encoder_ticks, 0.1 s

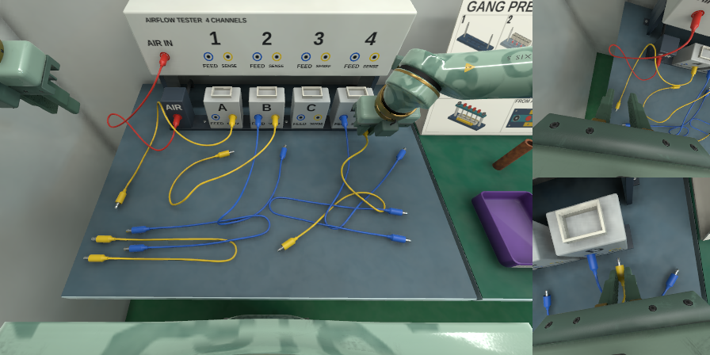R joints 107 43 -122 103 -129 63 -127, 555 -233 57, 35 0 -94, 0 -100 0, 12. L joints 128 74 -114 123 111 -90 76, 468 338 214, 34 0 -94, -1 -100 0, 26. Torso joints 287. Base. Head 0 59. Camera 154 0 507, 51 0 -86, 0 -100 0
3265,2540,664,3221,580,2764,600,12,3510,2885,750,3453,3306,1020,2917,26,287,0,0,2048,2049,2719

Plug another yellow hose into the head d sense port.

3265,2540,665,3222,573,2763,605,0,3510,2886,750,3453,3306,1019,2917,26,287,0,0,2048,2049,2719
